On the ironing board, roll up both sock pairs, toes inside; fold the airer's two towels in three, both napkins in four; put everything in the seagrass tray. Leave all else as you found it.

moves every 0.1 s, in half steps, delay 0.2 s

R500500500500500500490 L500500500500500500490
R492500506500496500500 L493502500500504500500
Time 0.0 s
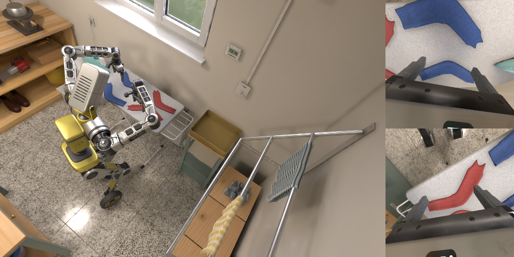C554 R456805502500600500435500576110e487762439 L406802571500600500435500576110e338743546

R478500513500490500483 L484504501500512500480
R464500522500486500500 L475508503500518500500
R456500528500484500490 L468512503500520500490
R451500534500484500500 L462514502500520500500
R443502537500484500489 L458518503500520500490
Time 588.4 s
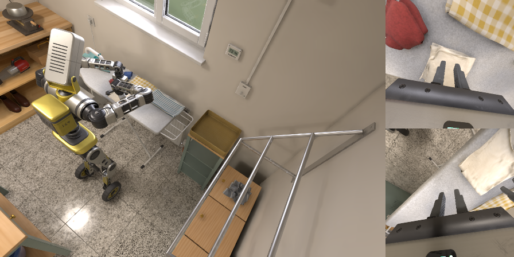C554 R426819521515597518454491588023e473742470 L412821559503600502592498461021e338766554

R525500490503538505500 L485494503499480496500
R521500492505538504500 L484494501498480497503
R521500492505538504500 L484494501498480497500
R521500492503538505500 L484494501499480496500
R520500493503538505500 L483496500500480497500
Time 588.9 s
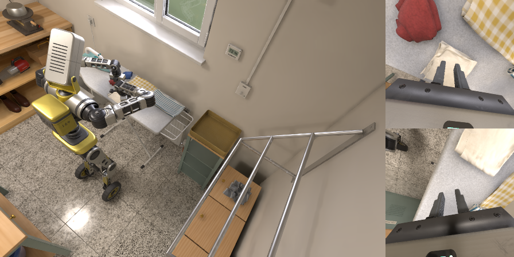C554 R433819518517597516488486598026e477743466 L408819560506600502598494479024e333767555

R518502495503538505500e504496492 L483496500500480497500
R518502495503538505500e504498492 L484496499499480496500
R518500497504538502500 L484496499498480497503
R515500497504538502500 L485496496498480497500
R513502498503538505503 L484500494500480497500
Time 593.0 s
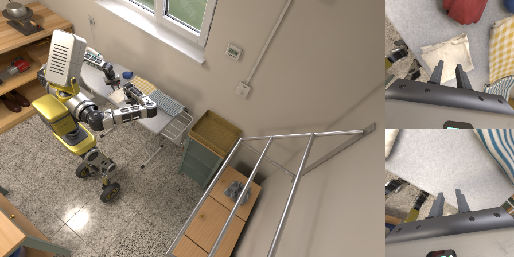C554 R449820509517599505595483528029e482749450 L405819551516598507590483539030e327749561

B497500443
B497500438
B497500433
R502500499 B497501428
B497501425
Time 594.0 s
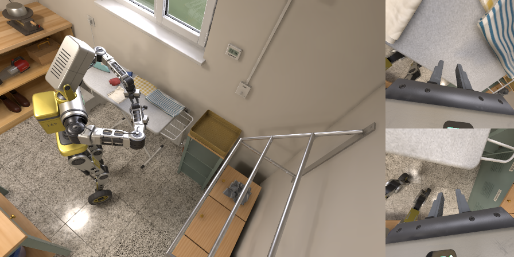C554 R468820459517599497597483481029e469749392 L448819517517599499598483493030e384749562

R499500498500502500500 B496501414
B496501414
B496500414
B496500416
R500500500 B496500418
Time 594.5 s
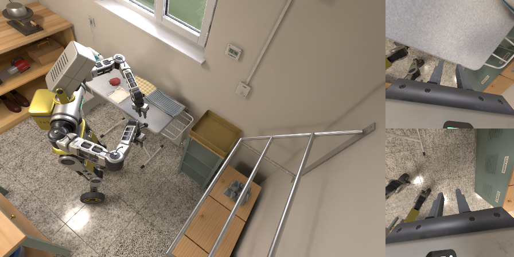C554 R466820424515599492585483451029e446749359 L466819485516599493591483462030e419749548

B497501421
B497501423
B497500427
B497500431
B497500436
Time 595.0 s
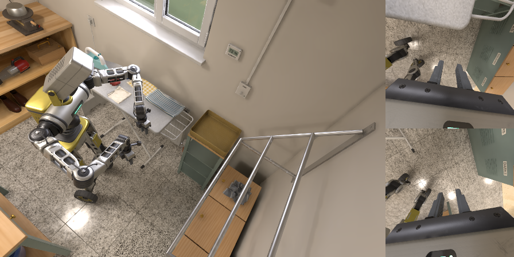C554 R455820393512599488567483428029e416749337 L473819452513599489576483437030e447749525

B497500441
R501500502 L500500503 B497500447
B498500452
B498500458
B498500465
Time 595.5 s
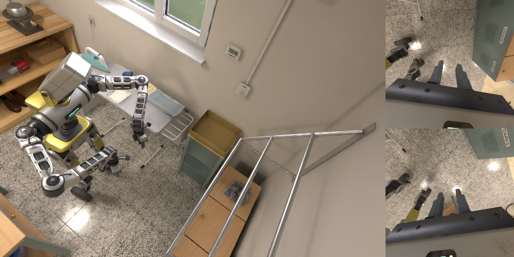C554 R440820372509599485548483414029e390749327 L471819425510599486559483421030e462749503

R501500502500498500500 B499500472
B499500478
L501500502 B499500485
B500500493
B503500499
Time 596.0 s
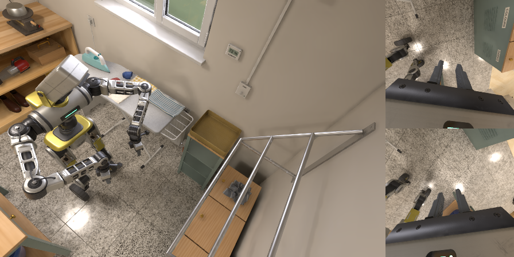C554 R430820362507599484538483409029e375749324 L467819411509599485549483414030e469749490

B510500503
B519500505
B529500507
B538500509
B547501512
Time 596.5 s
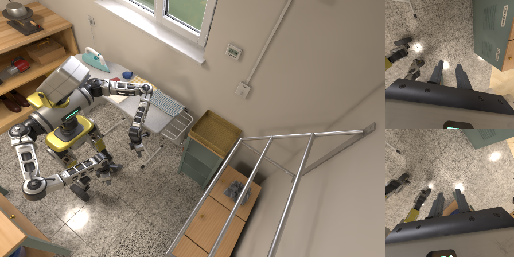C554 R433820360507598484538483409029e377749322 L470818409509598485548482414030e472749487

B554501514
B560501515
B564501516
B568501517
B570501518
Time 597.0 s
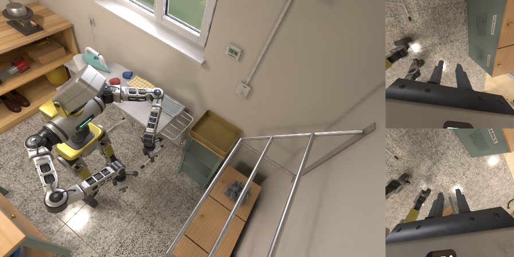C554 R458820350508599485542483411029e404749309 L493818401509598485552483416030e491749479

B571501518
B570501518
B567501517
B563501516
B559501515
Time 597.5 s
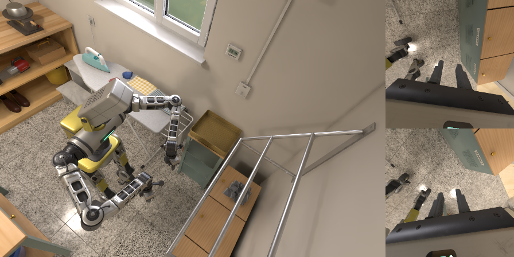C554 R496820338508599485547483414029e445749294 L527819391510598486558483420030e520749469

B553501513
B546501511
B537500509
B528500508
L498498501 B519500505
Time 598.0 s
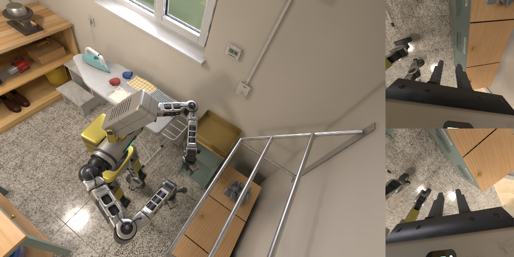C554 R527820330509599486552483416029e478749283 L556819384511599487562483423030e545749462

B509500502
hold
hold
B500500500
R502508499e500506500 L502508499e500508500
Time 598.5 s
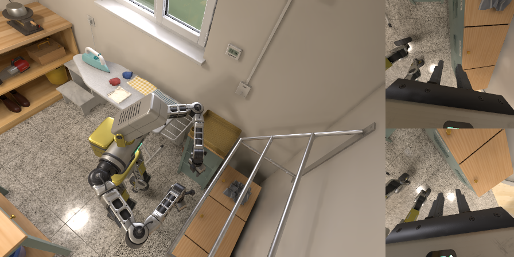C554 R536820328509599486553483417029e488749280 L564819383511599487563483424030e552749460

R502518499e500518500 L502518499e500518500
R500528500e500530500 L500528500e500528500
R500536500e500538500 L500536500e500536500
R500546500e500544500 L500546500e500544500
R500554500e501548502 L500554500e500548500
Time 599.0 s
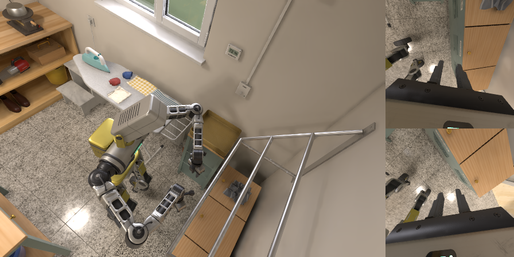C554 R536823328509599486553483417029e488752280 L564822383511598487563483424030e552752460

R500550500e501544502 L498550501e500544500
R500540500e500540500 L500540500e500538500
R500538500e500538500 L500538500e500538500
R500536500e500538500 L500538500e500538500
R500540500e500540500 L500540500e500540500
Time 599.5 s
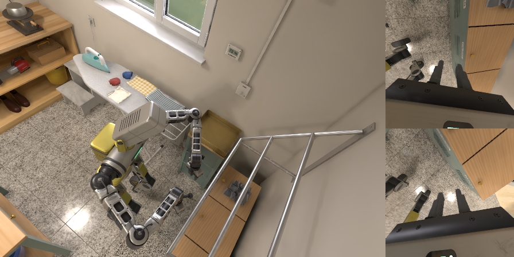C554 R536836328509599486553483417029e488764281 L564834383511599487563483424030e552764460

R500540500e500540500 L500538500e500540500
R500542500e500542500 L500540500e500542500
R500542500e500544500 L500542500e500544500
R500544500e500544500 L500544500e500546500
R500544500e500544500 L500544500e500544500
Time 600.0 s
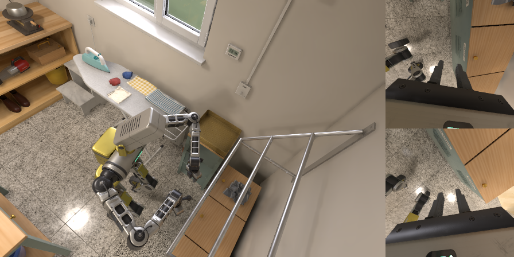C554 R536847328509599486553483417029e488774281 L564845383511598487563483424030e552774460

R500544500e500544500 L500544500e500544500
R500542500e500544500 L500542500e500544500
R500546500e500546500 L500546500e500546500
R500546500e500546500 L500546500e500546500
R500544500e500546500 L500546500e500544500
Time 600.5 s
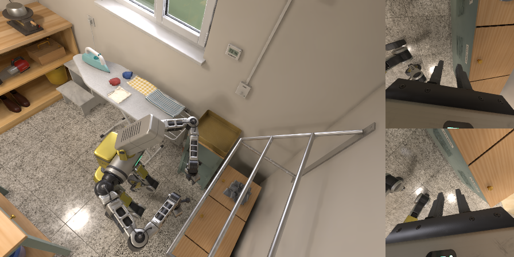C554 R536858328509599486553483417029e488786281 L564857383511598487563483424030e552786460

R500542500e500544500 L500542500e500544500
R500542500e500542500 L500540500e500544500
R500536500e500540500 L500536500e500540500
R500526500e500532500 L500526500e500532500
R500514500 L500516500
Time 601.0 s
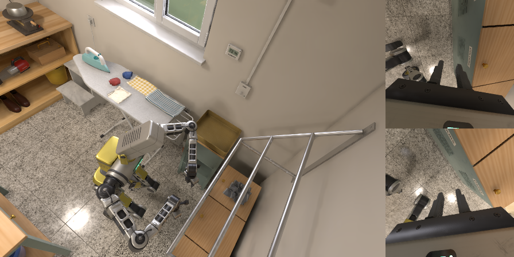C554 R536870328509599486553483417029e488798280 L564869383511598487563483424030e552798460

hold
hold
hold
hold
hold
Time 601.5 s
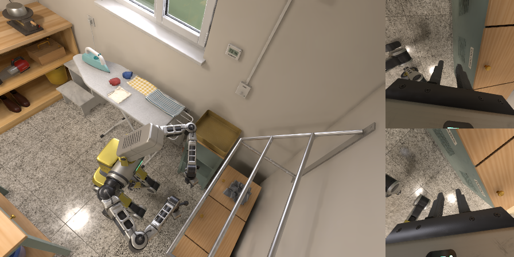C554 R536874328509599486553483417029e488802280 L564872383511598487563483424030e552803460

B502500501
B510500506
R500502500 B522500513
B534501521
L501502502 B545501528
B554502534
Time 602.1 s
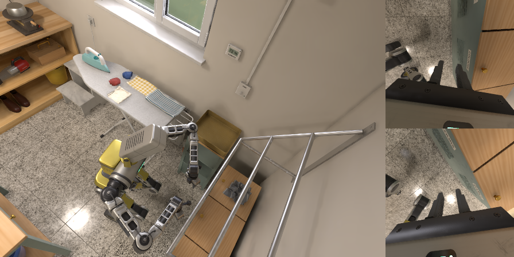C554 R543874328510598486555483418029e494802280 L570872383512598487565483426030e554803460

R503502500 B561502538
B565502540
B566502541
B564503540
B560503538
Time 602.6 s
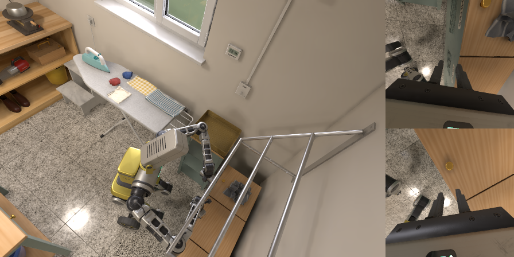C554 R580874332512599487566483426029e535803277 L599872390513598489574483435030e572803464

B553502534
B545501528
B534500521
B522500514
R497498500 L499498498 B510500507
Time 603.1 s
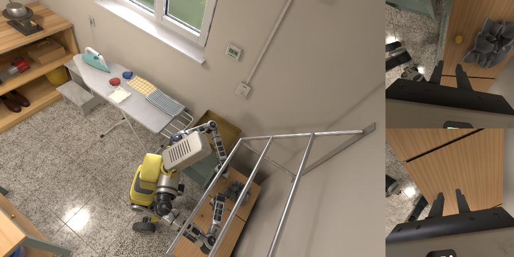C554 R614874340513599489574483435029e578803280 L625873400514599490582483445030e590803471

hold
hold
L500500500
hold
hold
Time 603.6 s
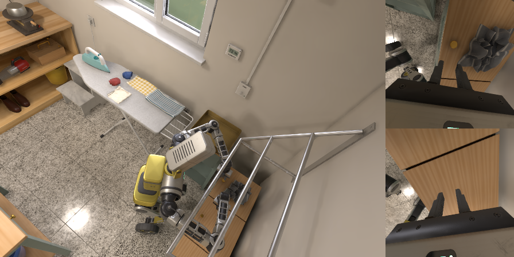C554 R618874341513599489575483437029e587802281 L628872401515598491583483446030e594803472

R505502511503502500500 L514496495499500498500
R512504524504504502500 L528494491499500496500
R516506537505504504500 L542492490498502494500
R520506542504504502500 L551492493498502494500
R523508547506504501500 L560492502497500495500
R527510552506504501500 L563492510498500494500
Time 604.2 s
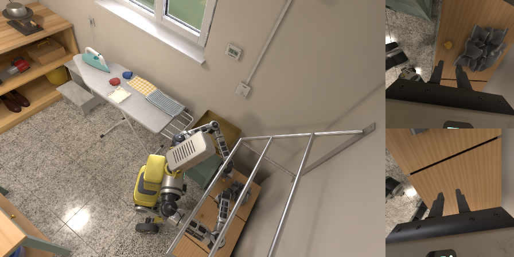C554 R620874345512599491574486435029e589804285 L634871400517598490582480446030e595803470

R529512555506504501500 L564494521498502494500
R530514557506504501500 L562496530498502494500
R531516559507504503500 L557498540498500494500
R531518559505504504500 L551498542498500494500
R530520557504504502500 L543500543498502494500
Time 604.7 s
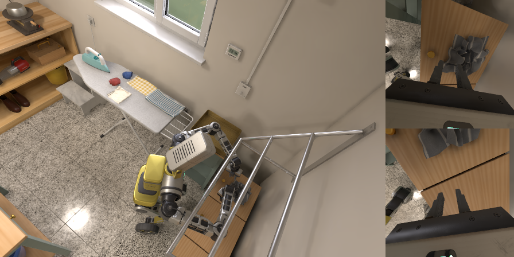C554 R627877359510599495572490431029e593807297 L650870404521597488580475445030e596803468

R531522554506504501500 L537500540498502494500
R529526553506504501500 L531500537498500494500
R529526548506504501500 L522502528
R524526542506504501500 L511502516499500498500
R522524536506504501500
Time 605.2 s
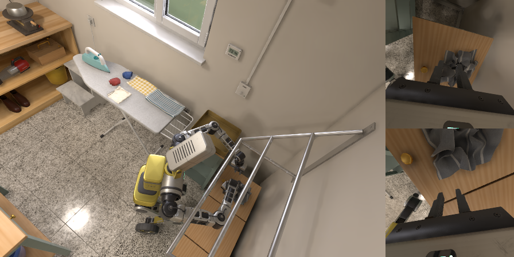C554 R636883374507600500569495428029e596813314 L661869415526595486578470445030e595804471

R518524529506504501500
R514520524506504501500 L500500500
R506512513
hold
hold
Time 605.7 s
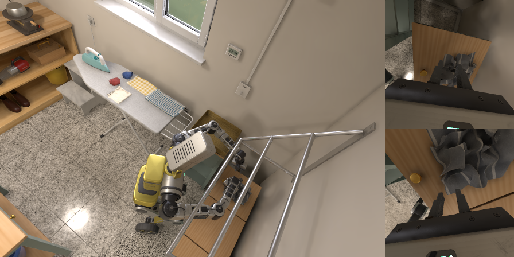C554 R641889383505600504567500425029e595818326 L663870417527595485578470445030e594805471

R502500499
hold
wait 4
L499500498
hold
hold
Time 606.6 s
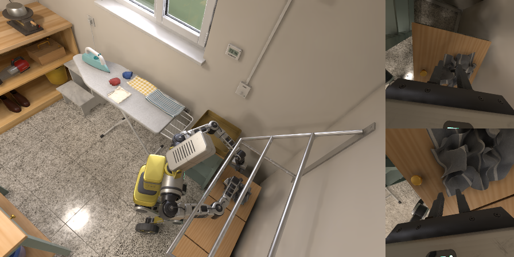C554 R641890384505600505566500425029e595818326 L663870417527595485578470445030e594805471

hold
R497514502499494498503
R494528502499486498500
R492534503499484498500
R492532503499486498500
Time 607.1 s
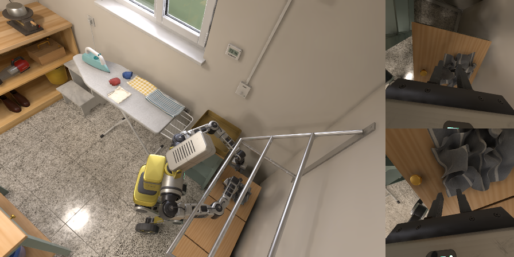C554 R641892384506600504569499427032e595818327 L663870417527595485578470445030e594805471

R494526502499490498500
R497520500
R500514500
R501512502
hold
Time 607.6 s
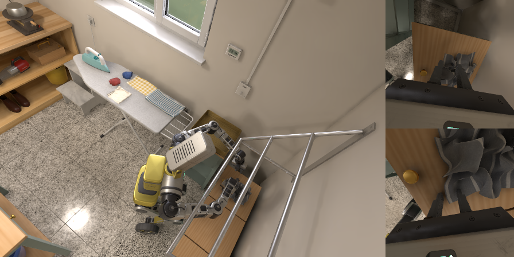C554 R639899384506600504575498434032e593822328 L663870417527595485578470445030e594805471

hold
hold
R502506499501500502495
R502504496
R504504495501500502492
R504504495500500500492
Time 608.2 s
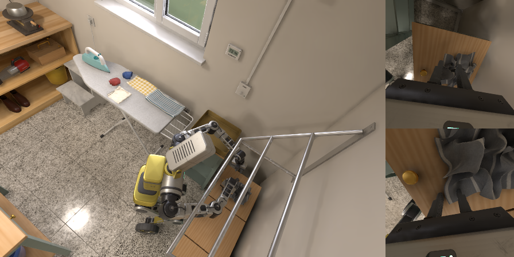C554 R640899384506600504575498434031e593823329 L662870417527595485578470445030e594805471

R504504495
R504504495500500500493
R505504494
R505504494501502502494
R505504494
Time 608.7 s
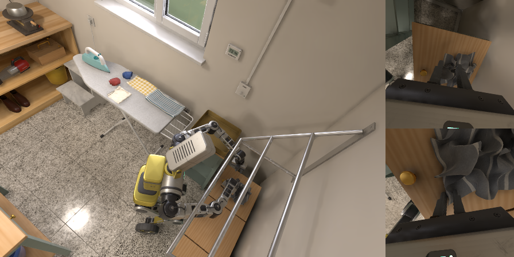C554 R641899384506600504575498434015e593822328 L663870417527595485578470445030e594805471

R507504493500500500500
hold
R502504496500500500494
hold
hold
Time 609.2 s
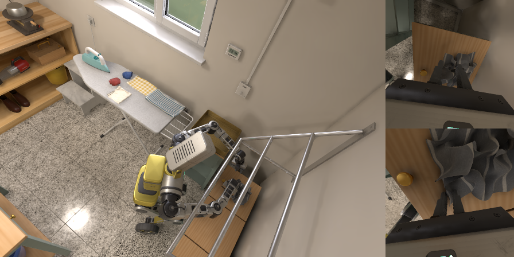C554 R642899383506600504575498434014e593823329 L663870417527595485578470445030e594805471

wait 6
R500502497
R500500497
hold
hold
hold
hold
R500500500500500500510
R500500500500500500504
R500500500500500500493
R500500500500500500493
R500500500500500500493
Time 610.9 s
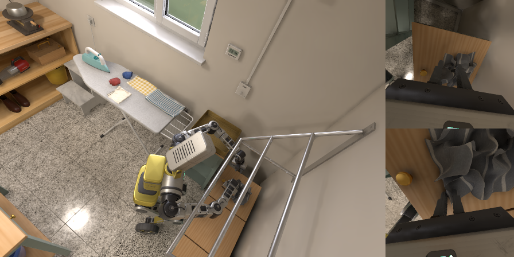C554 R642899382506600504575498434014e593822328 L663870417527595485578470445030e594805471

hold
hold
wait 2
R499500498
R497498495
R494498492
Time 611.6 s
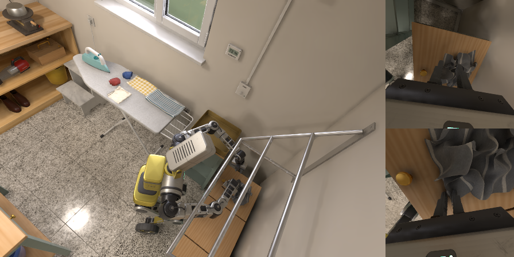C554 R642899382506600504575498434013e593822328 L663870417527595485578470445030e594805471

R493496490
R492496489
R491494487
R490496485
R487496482
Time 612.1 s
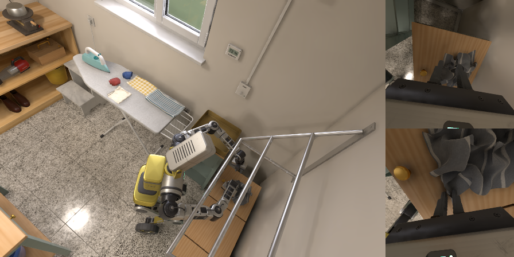C554 R640898380506600504575498434013e594822324 L663870417527595485578470445030e594805471

R485496479
R483496475
R482498474
R482500474
R484502477
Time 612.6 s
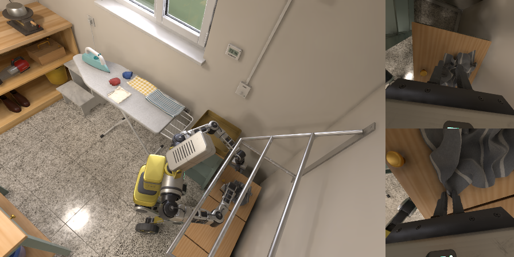C554 R637897374506600504575498434013e594821316 L663870417527595485578470445030e594805471

R486500480
R492500489
hold
hold
hold
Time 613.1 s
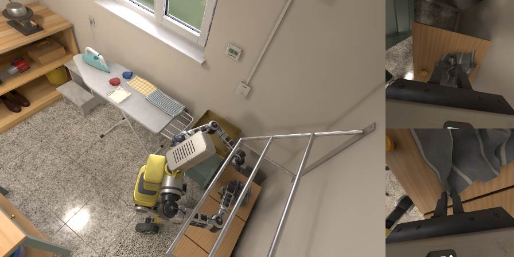C554 R633897369506600504575498434013e594820309 L663870417527595485578470445030e594805471

R495500493
R491500484500496500500
R488500476500496503500
R487500475500496503500
R486500473500496503500
R485500469498496501500
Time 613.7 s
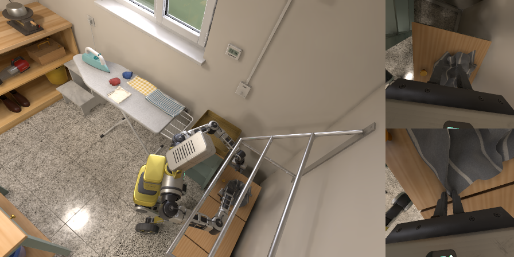C554 R631897366505600504576499435013e593820306 L663870417527595485578470445030e594805471

R484500467498496501500
R482500467500496500500
R482500467501496502500
R482500467500496503500
R484500467500496503500
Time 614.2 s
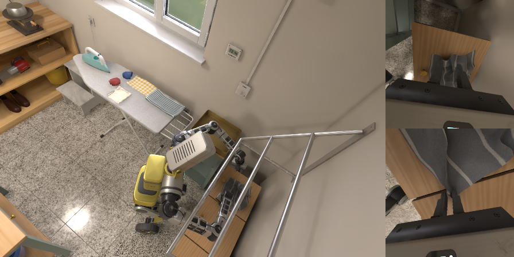C554 R627897357504600504579499438013e591819297 L663870417527595485578470445030e594805471

R484500467498496501500
R484500470498496501500
R484500474498494501500
R488500476
R492500481500496503500
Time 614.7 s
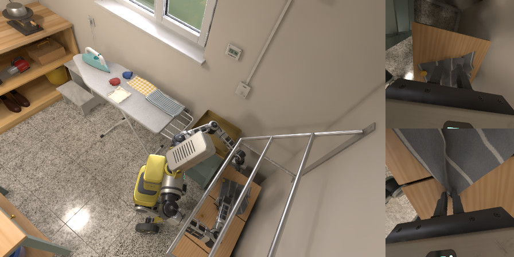C554 R623897349503600503581499441013e588818289 L663870417527595485578470445030e594805471

R495500489
R497502492
hold
hold
Le502490499
Le502478499
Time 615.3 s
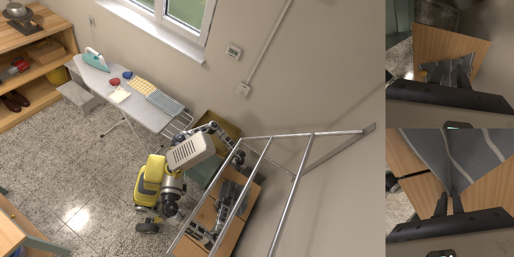C554 R621897347502600503583501444013e587817286 L663870417527595485578470446030e594805471

R500500493e502492499 Le502470496
Re502490499 Le504466495
Le503464493
Le505466489
Le503470490
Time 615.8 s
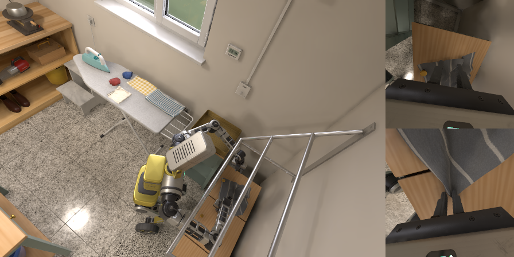C554 R621896347502600504583500444013e587816286 L663870417527595485578470446030e595799470

hold
hold
hold
R502502499 L493508493503494505497
R502502503 L484516487507488507500
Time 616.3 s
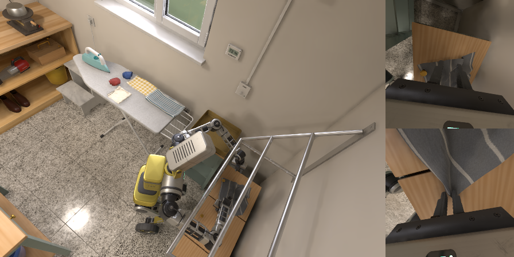C554 R621897347502600504583500444013e587816286 L663870417527595485578469446030e596793469

R502502506 L476526480510486510500
R503500508 L473532475510486510496
R503500508 L472538473509484513500
R502500506 L469542473509484513500
L470546475508484511500
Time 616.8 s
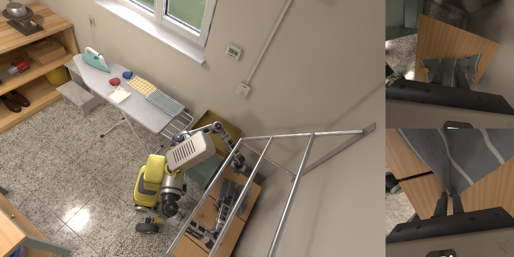C554 R622897348502600503583500444013e588816287 L658875413522597493585478452023e599794463

L474548477510486510495
L479548480510486510500
L482544485508486511500
L487540492508484511500
L491534494508486511500
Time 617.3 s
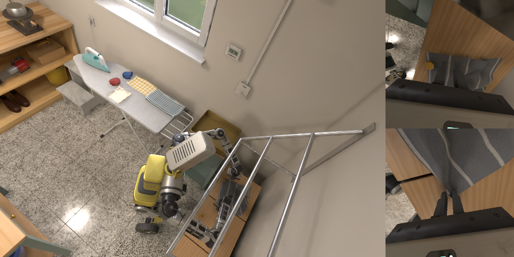C554 R622897349502600503582500443013e588816288 L651887406511599504592491463018e603799453

R500500500502500499500 L495534496505492507500
L499534498502496503497
L501530502
L500522500
L500514500
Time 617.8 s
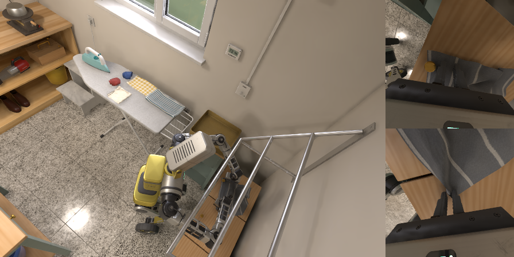C554 R622897349502600503583500444013e588816288 L649897405502599510596500472015e605806445

hold
R500502500
L498506501
hold
hold
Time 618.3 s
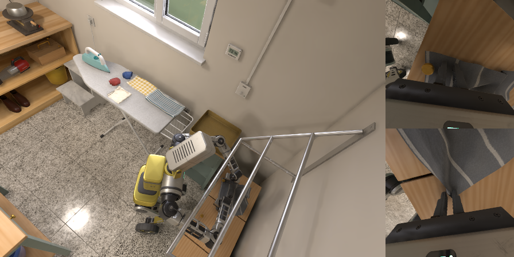C554 R622897349502600503583500444013e588817288 L649899405503599510596500472015e605808444

L503508500
L504508499
L509508499
L512508499
L514508500
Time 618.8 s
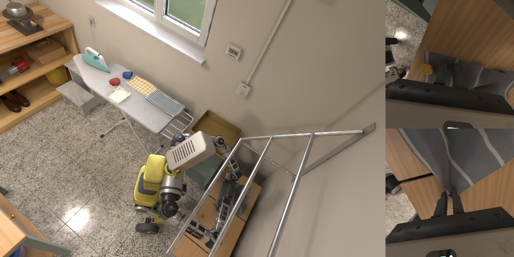C554 R622897349502600503583500443013e588817288 L650899405503599510596500472015e605808444

L516508499
L518508497
L518508497
L518508497
L516508499
